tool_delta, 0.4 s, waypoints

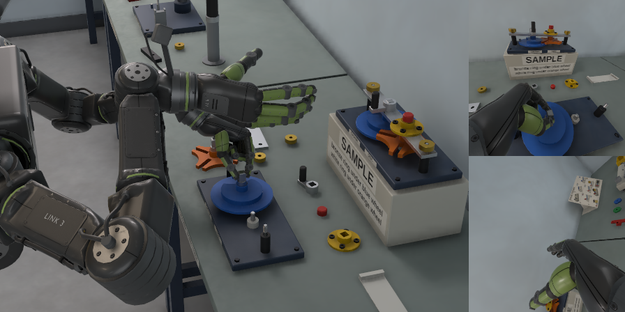R 66 545 1072, 75 -4 66, 65 21 -73, 96, tips 15 -12 123, 21 106 124, 4 106 125, -13 107 122, -28 104 102. L 4 935 1378, 21 77 -60, -95 0 -33, 1, tips 15 -35 124, 16 -58 125, 7 -45 63, -10 -42 56, -22 -41 51. Base. Camera 1027, -1 54 84, 100 1 0

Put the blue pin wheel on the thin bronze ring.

R500500500500500500500 L494500506500500500499t505477491i505524489r500501500l500500500 B500500500
